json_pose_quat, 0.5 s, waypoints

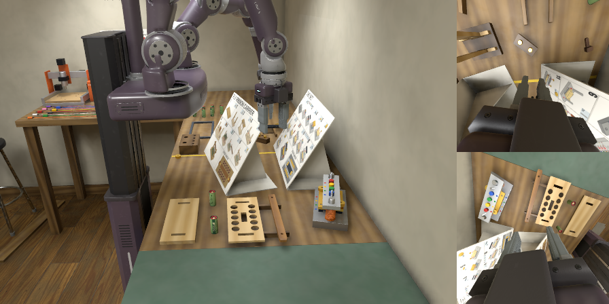R 348 -199 1160, 0 0 -100, -89 -46 0, 55. L 397 394 1009, 0 0 -100, 97 -26 0, 21. Base. Camera 223 -1160 1488, 0 92 -39, 100 -1 -3
{"right": {"position": [0.348, -0.199, 1.160], "rotation": [0.001, -0.854, 0.521, -0.002], "gripper": 0.055}, "left": {"position": [0.397, 0.394, 1.009], "rotation": [0.000, 0.794, 0.608, -0.001], "gripper": 0.021}, "base": [0.000, 0.000, 0.000]}

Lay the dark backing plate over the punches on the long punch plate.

{"right": {"position": [0.347, -0.199, 1.161], "rotation": [0.001, -0.854, 0.521, -0.003]}, "left": {"rotation": [0.002, 0.794, 0.608, -0.004]}, "base": [-0.013, 0.148, 0.001]}
